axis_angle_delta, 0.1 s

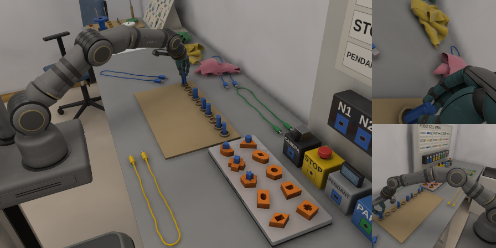R 621 272 61, 0 0 -100, 71 70 0, 11, tips 12 27 104, 20 52 105, 5 50 105. Base. Camera 247 -883 635, 25 79 -56, 93 -35 -7

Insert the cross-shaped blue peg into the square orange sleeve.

position: -0.1 0.1 3.4; gripper: 0.0; thumb: 0.1 1.0 -0.3; index: -0.1 -0.5 -0.2; middle: 0.1 -0.5 -0.2
base: 0.0 0.0 0.0
